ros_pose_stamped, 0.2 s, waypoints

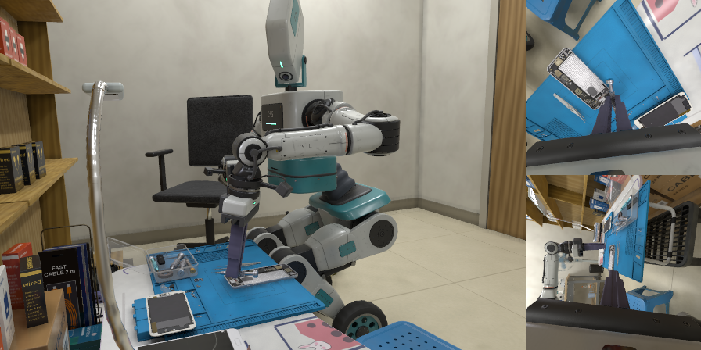R 329 187 108, 18 92 -35, -7 -34 -94, 0. L 436 517 47, 15 -9 -98, 52 85 0, 9. Camera 631 1286 373, -32 -93 -16, -94 33 -3
right_pose: {position: {x: 0.3291, y: 0.1873, z: 0.1077}, orientation: {x: -0.818, y: 0.080, z: -0.053, w: 0.567}}
right_gripper: {position: 0.0000}
left_pose: {position: {x: 0.4363, y: 0.5166, z: 0.0473}, orientation: {x: 0.271, y: 0.959, z: -0.024, w: 0.083}}
left_gripper: {position: 0.0091}

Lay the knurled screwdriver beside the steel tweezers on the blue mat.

right_pose: {position: {x: 0.3290, y: 0.1873, z: 0.1078}, orientation: {x: -0.818, y: 0.081, z: -0.053, w: 0.567}}
left_pose: {position: {x: 0.4356, y: 0.5059, z: 0.0485}, orientation: {x: 0.345, y: 0.935, z: -0.031, w: 0.081}}
left_gripper: {position: 0.0000}
